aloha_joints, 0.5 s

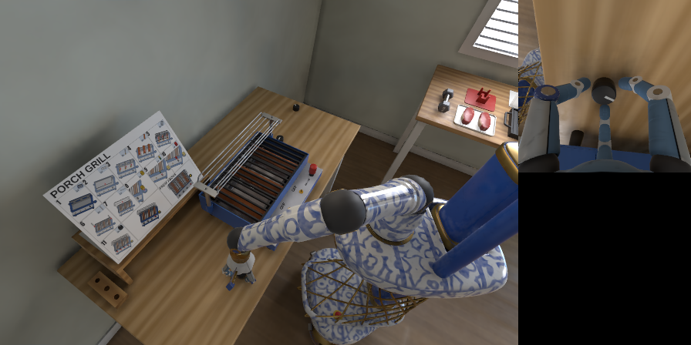R joints -35 59 -29 93 41 39 32, 545 123 21, 0 -1 -100, 69 -72 1, 49, tips 0 -32 146, 28 16 147, -29 17 146. Torso joints 581. Base. Camera 500 485 1020, 0 -63 -77, -100 -4 3
[-0.610, 1.035, -0.507, 1.616, 0.710, 0.683, 0.552, 0.35, 0.000, -0.032, 0.146, 0.028, 0.016, 0.147, -0.029, 0.017, 0.146, 0.581, 0.000, 0.000, 0.000]

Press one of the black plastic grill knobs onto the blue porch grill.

[-0.610, 1.035, -0.507, 1.616, 0.710, 0.683, 0.552, 0.22, 0.000, -0.023, 0.146, 0.019, 0.011, 0.147, -0.022, 0.013, 0.146, 0.581, 0.000, 0.000, 0.000]
